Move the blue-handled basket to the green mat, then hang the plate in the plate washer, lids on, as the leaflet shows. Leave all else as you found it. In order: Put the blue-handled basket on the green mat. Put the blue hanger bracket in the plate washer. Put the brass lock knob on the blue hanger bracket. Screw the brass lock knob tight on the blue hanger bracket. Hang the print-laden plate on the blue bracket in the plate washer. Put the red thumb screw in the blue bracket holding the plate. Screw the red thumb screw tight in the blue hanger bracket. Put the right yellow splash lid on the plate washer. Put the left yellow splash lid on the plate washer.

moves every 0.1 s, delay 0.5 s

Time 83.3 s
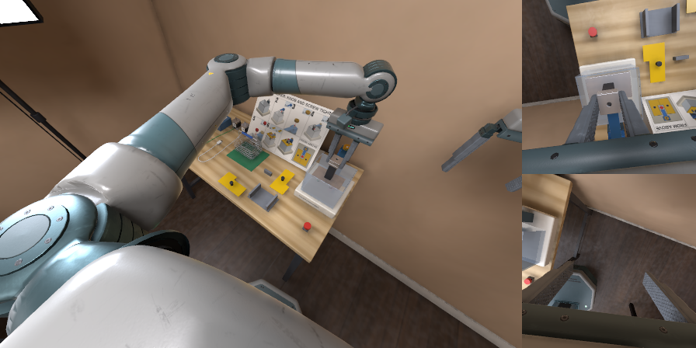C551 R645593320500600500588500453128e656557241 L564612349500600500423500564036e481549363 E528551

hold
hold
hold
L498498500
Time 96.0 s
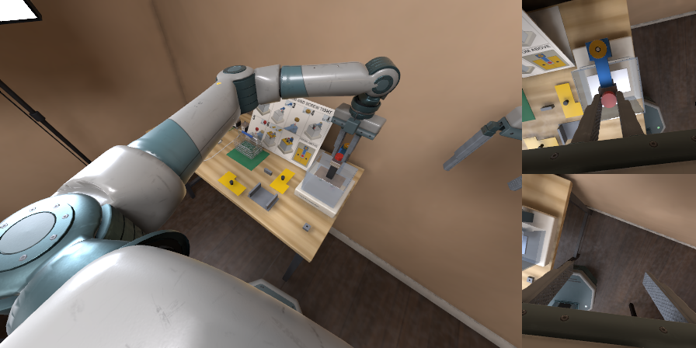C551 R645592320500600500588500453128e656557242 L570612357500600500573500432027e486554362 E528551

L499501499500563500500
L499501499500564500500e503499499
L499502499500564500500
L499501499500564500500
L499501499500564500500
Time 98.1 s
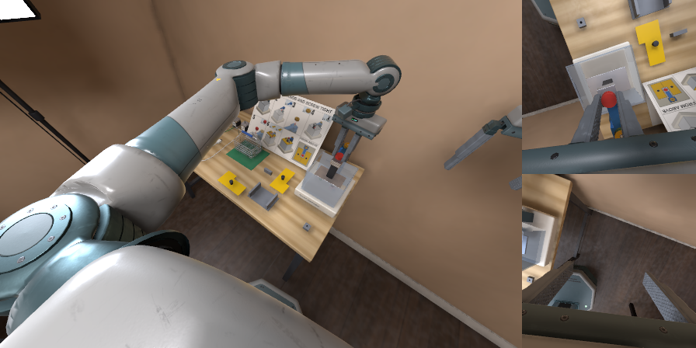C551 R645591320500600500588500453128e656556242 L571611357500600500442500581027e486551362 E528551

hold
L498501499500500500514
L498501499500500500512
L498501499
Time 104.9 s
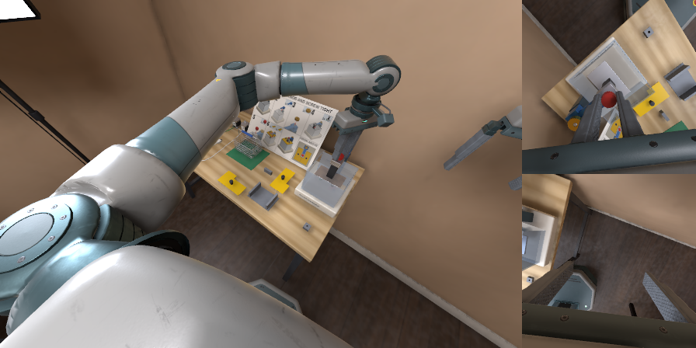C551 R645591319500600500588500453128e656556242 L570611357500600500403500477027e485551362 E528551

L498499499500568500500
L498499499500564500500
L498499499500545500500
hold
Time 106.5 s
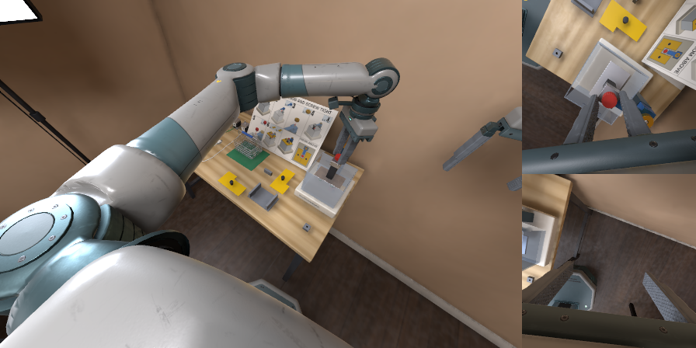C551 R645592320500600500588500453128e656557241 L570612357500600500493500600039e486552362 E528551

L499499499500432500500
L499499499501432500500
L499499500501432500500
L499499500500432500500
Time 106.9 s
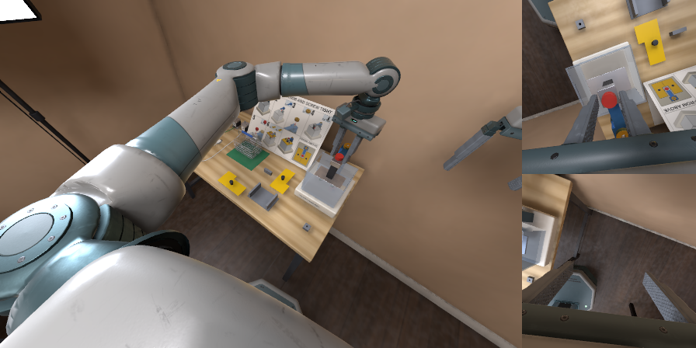C551 R645592320500600500588500453128e656556242 L570612357500600500436500577039e486551362 E528551

L498499499500432500500
L498499499500432500500e503502499
L498499499500433500500
L499499500500433500500
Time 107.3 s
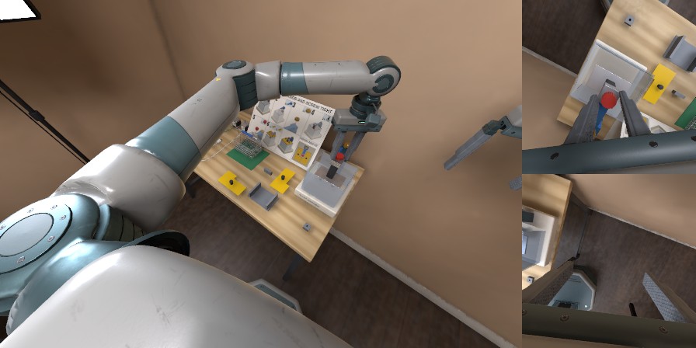C551 R645591320500600500588500453128e656556242 L570611357500600500400500494039e485551362 E528551

L498500500500432500500e503503499
L499499500500432500500
L499499499500432500500e503501499
L498499499500432500500
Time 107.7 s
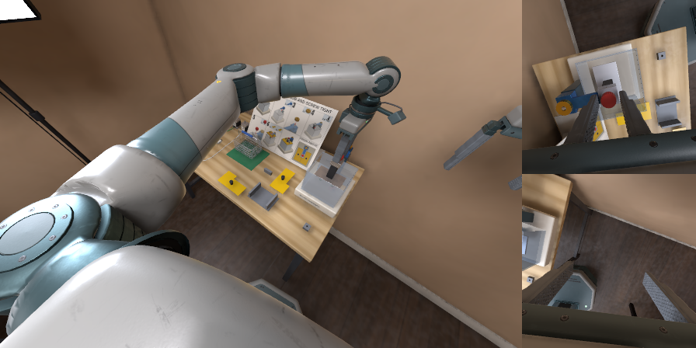C551 R645591320500600500588500453128e656556242 L570612357500600500430500428039e486553362 E528551

L498499499500432500500
L498498499500432500500e503502499
L499499499500433500500
L499499499500433500500
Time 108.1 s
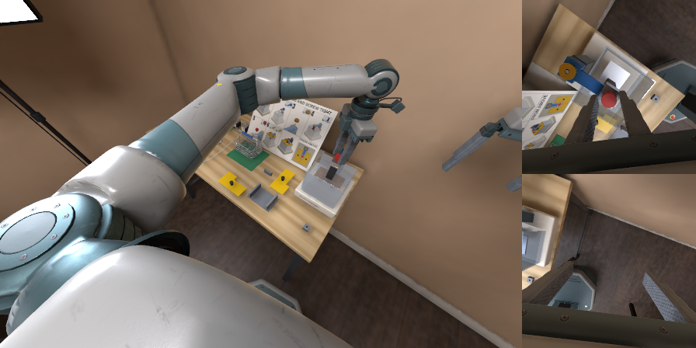C551 R645593320500600500588500453128e656557241 L570613357500600500516500401039e486554361 E528551

L499500499500432500500e502504499
L498499500500432500500
L498499500500432500500
L498499500500432500500e502502499
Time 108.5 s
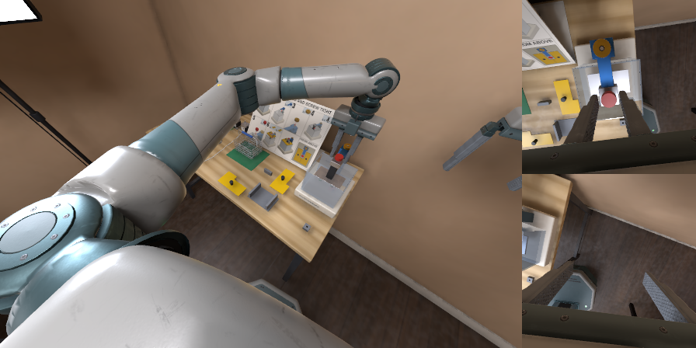C551 R645592320500600500588500453128e656557241 L570613357500600500584500446039e486555361 E528551

L498499499501432500500
L499499499501436500500
L499499499501456499500
L499499500500478499500
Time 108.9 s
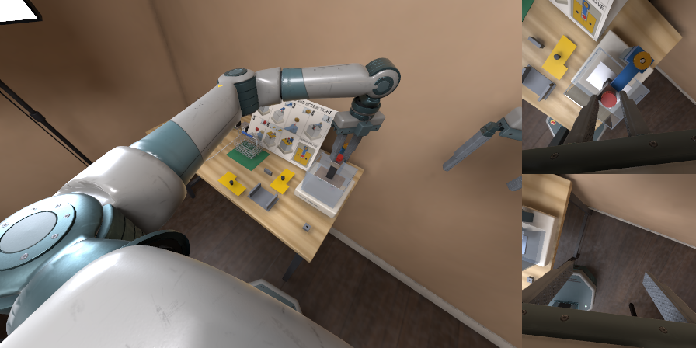C551 R645592320500600500588500453128e656557241 L570612357499600500597501526039e486555361 E528551

hold
L498499499500499500462
hold
hold
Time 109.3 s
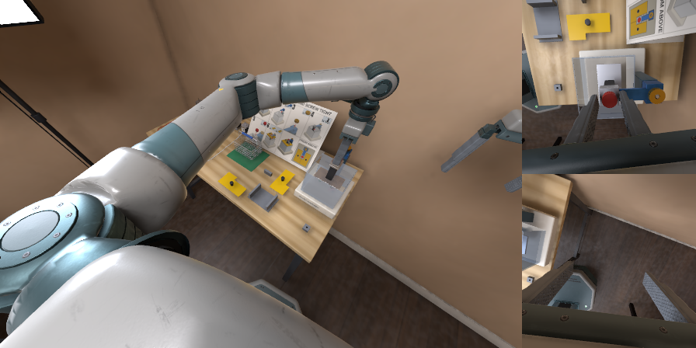C551 R645594320500600500588500453128e656557241 L570614357499600500548500588039e486558361 E528551

hold
L499499499500504500500
L499499499500523500500
L499499499500545500500e501496500
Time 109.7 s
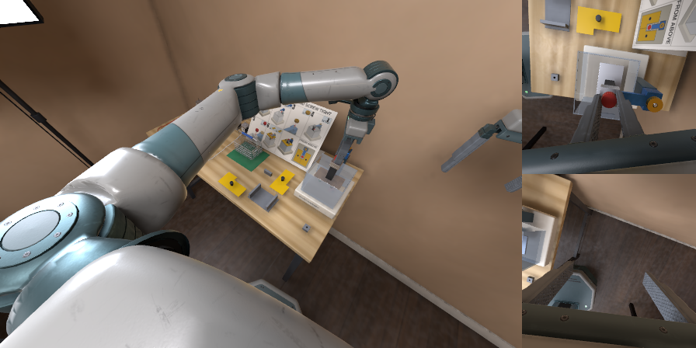C551 R645594320500600500588500453128e656557241 L570614357500600500538500593027e486558361 E528551

L499499499500561500500
L499499499500567500500
L499499499500568500500
L499499499500568500500e500496500
L498499499500568500500
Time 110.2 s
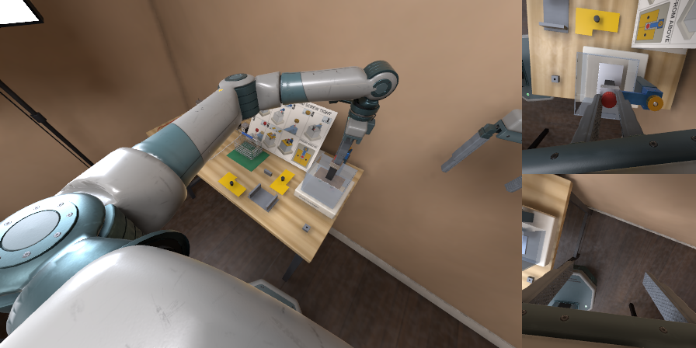C551 R645594320500600500588500453128e656557241 L570614357500600500545500589026e486558361 E528551

L498499498500568500500
L498499498500568500500
L498499498500568500500
L498499498500568500500e502498499
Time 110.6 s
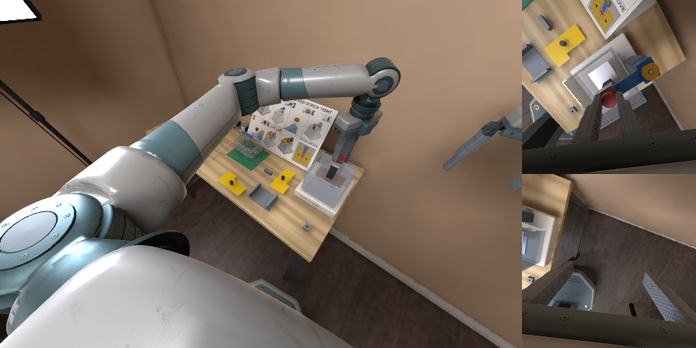C551 R645592320500600500588500453128e656557241 L570612357500600500591500542026e486555361 E528551

L498499498500568500500
L498499498500567500500
L498499498500567500500
L498499499500568500500
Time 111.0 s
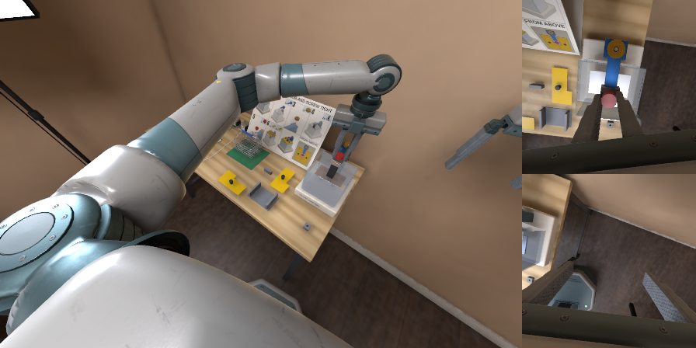C551 R645590319500600500588500453128e655556242 L570611357500600500587500451026e485553361 E528551

L498499499500568500500e502498500
L498499499500568500500
L498499499500568500500
L498499499500568500500e503499499
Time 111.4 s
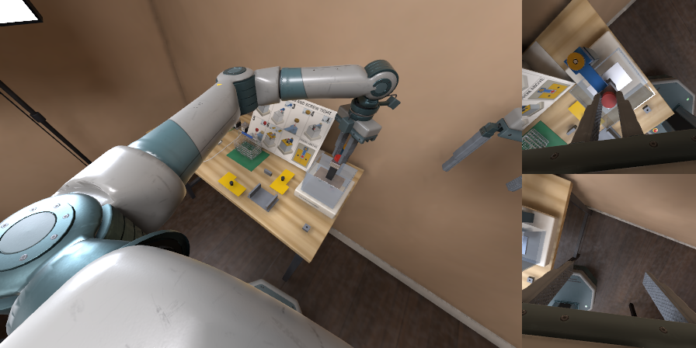C551 R645593320500600500588500453128e656557241 L570613357500600500532500405026e485554361 E528551

L498499499500568500500
L498499499500568500500
L498499499500568500500
Re499501503 L498499499500568500500e502498499
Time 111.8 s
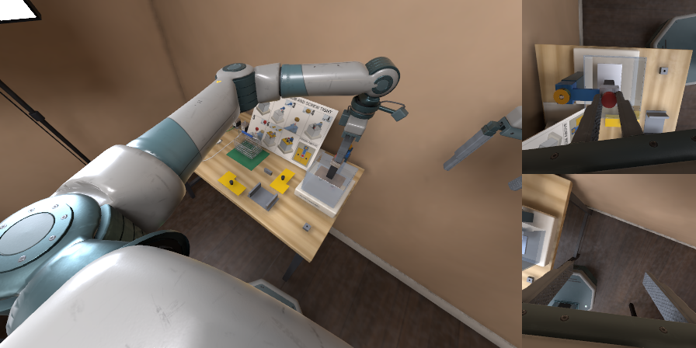C551 R645592320500600500588500453128e656557242 L571612357500600500452500412026e485552362 E528551

L498499499500567500500
L498499499500567500500
L498499499500568500500
L498499499500568500500
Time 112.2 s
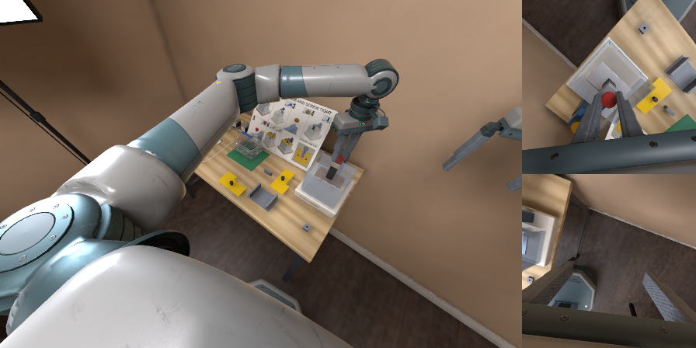C551 R645592320500600500588500453128e656557241 L571613357500600500403500477026e485553361 E528551

L499499499500564500500e503499499
L499499499500545500500
hold
hold
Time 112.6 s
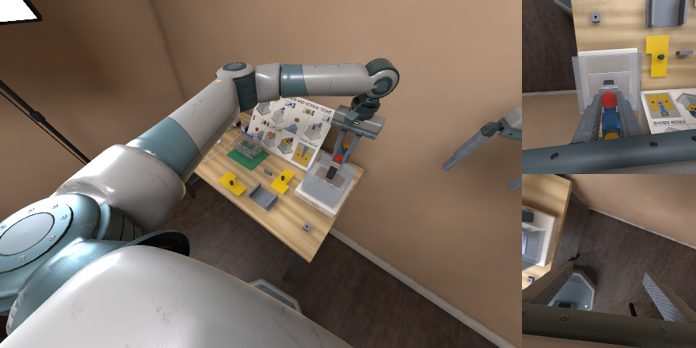C551 R645592320500600500588500453128e656557241 L570613357500600500418500557026e485552362 E528551

hold
hold
L499499499500500500514
L499499499500500500512
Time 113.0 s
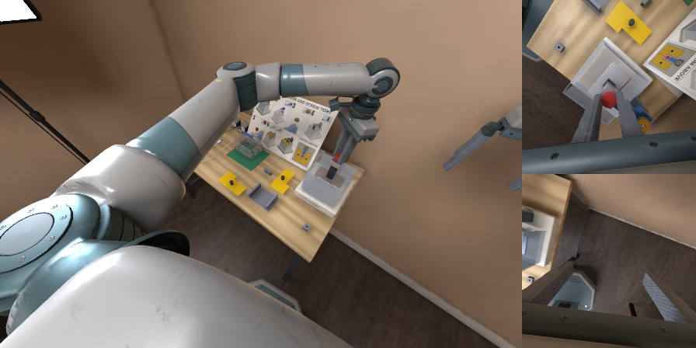C551 R645592320500600500588500453128e656556241 L570612357500600500484500599026e486552361 E528551

hold
hold
L498499500500488500500
L498499500500465500500
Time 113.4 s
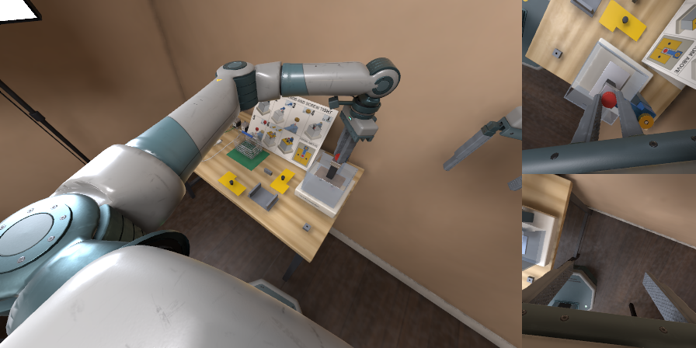C551 R645592320500600500588500453128e656556241 L571612357500600500495500600026e486551361 E528551

L498499500500445500500e500500500
L498499499500435500500
L498499499501433500500
L498499499501433500500
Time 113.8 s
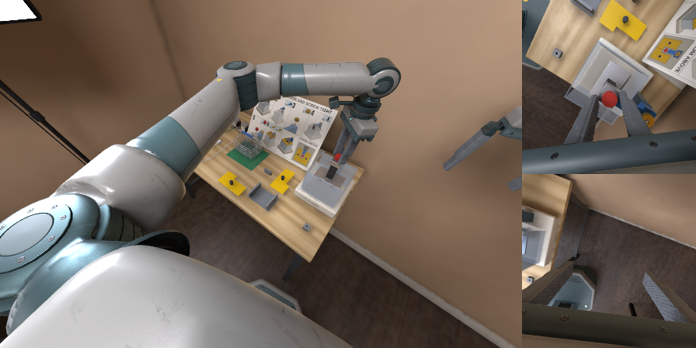C551 R645592320500600500588500453128e656556241 L571612357500600500495500600038e486551362 E528551

L499499500501432500500
L499499500500432499500e500502500
L499499499500432499500
L498499499500432500500
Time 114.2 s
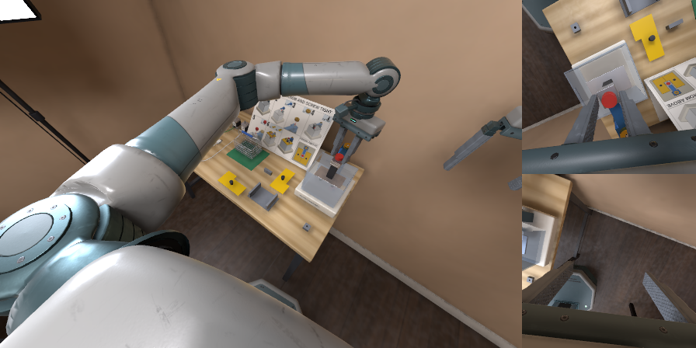C551 R645592320500600500588500453128e656556241 L570612357500600499436500577038e486551362 E528551

L498499499500432500500
L499499499500433500500e502502499
L499499499500433500500
L498499500500432500500
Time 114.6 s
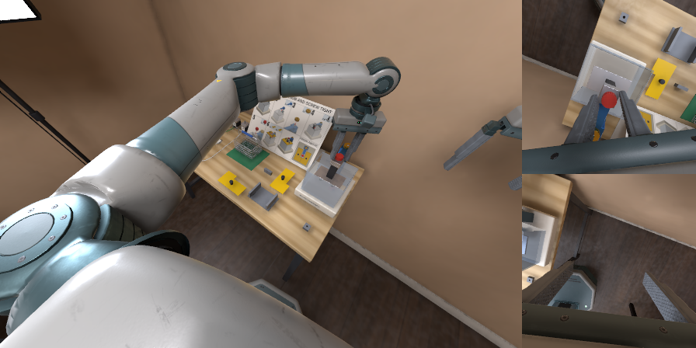C551 R645591320500600500588500453128e656556242 L571612357500600500400500504038e486552362 E528551

L498500500500432500500e503503499
L498499500500432500500
L499499499500432500500
L499499499500432500500e502502499
